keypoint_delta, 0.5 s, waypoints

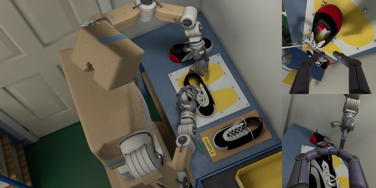R 39 1512 721, 7 7 100, 87 -48 -3, 0, tips 0 -7 130, 0 4 131. L 125 1534 804, 21 83 -51, 53 34 77, 20, tips 0 19 146, 0 -18 146. Base. Camera 1660, -11 90 41, 99 12 0

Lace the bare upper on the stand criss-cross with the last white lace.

R496501502503506498503505499t500507496i500490494 L500500500497498496502501503t500500500i500500500 B500500500
